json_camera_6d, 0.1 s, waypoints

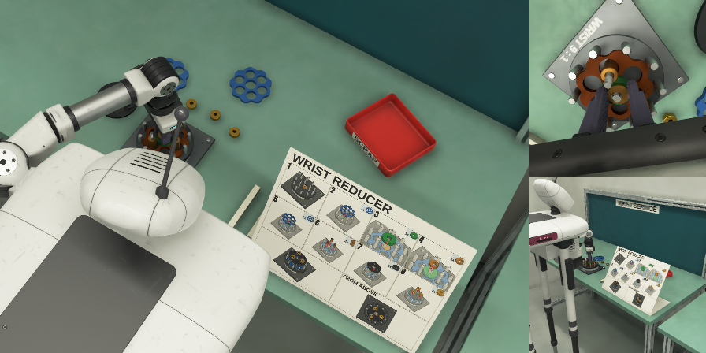R -232 -98 1993, -8 48 88, -49 -79 38, 25. Base. Camera 1791, 7 -47 -88
{"arm": {"position": [-0.232, -0.098, 1.993], "rotation": [-0.871, 0.395, -0.292, -0.485, -0.786, 0.383], "gripper": 0.025}, "base": [0.000, 0.000, 0.000]}

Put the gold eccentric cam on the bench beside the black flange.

{"arm": {"position": [-0.230, -0.111, 1.968], "rotation": [-0.871, 0.396, -0.292, -0.486, -0.786, 0.383], "gripper": 0.000}, "base": [0.001, 0.000, 0.000]}
